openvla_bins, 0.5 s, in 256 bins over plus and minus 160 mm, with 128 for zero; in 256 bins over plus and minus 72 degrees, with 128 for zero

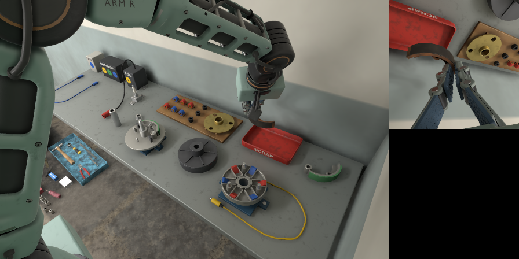R 160 -59 687, 10 29 95, -99 7 8, 6. Camera 588, -10 -73 -68

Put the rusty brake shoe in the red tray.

169 165 158 128 130 129 0
